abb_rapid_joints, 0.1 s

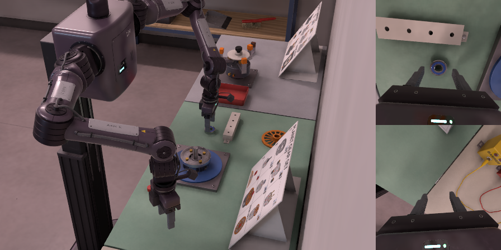R joints 105 74 -121 103 -73 0 -107, 422 -399 194, 0 0 -100, 71 -71 0, 56. L joints 78 64 -122 106 -49 -16 -51, 353 313 40, 0 0 -100, 2 -100 0, 70. Torso joints 908. Base. Camera 829 -1369 1289, -26 77 -58, 95 31 -2
T_ROB_R: MoveAbsJ [105.1,74.0,-121.4,103.1,-72.5,0.1,-106.8], vmax, fine, tool0;
T_ROB_R: g_MoveTo 55.8;
T_ROB_L: MoveAbsJ [77.9,63.8,-122.3,105.9,-49.0,-16.1,-51.0], vmax, fine, tool0;
T_ROB_L: g_MoveTo 70.4;
Set_torso [908.1];
Set_base [0.0,0.0,0.0];

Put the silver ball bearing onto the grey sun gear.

T_ROB_L: MoveAbsJ [75.4,62.0,-122.6,103.3,-46.3,-16.3,-51.8], vmax, fine, tool0;
Set_base [-0.1,-0.1,0.0];
